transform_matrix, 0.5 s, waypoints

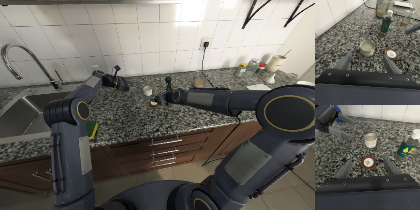R 561 -112 999, 76 34 -55, 41 -91 0, 88. L 696 23 996, 25 -82 -51, -96 -30 0, 86. Camera 53 -15 1431, 70 -13 -70, -18 -98 0
right matrix: 0.505 0.406 0.761 0.561 0.225 -0.914 0.338 -0.112 0.833 0.001 -0.553 0.999; gripper: 0.088
left matrix: 0.151 -0.955 0.254 0.696 -0.488 -0.296 -0.821 0.023 0.859 0.000 -0.511 0.996; gripper: 0.086

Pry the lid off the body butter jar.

right matrix: 0.507 0.406 0.760 0.557 0.226 -0.914 0.337 -0.114 0.832 0.001 -0.555 1.005
left matrix: 0.153 -0.957 0.248 0.694 -0.497 -0.291 -0.817 0.028 0.854 0.002 -0.520 1.002
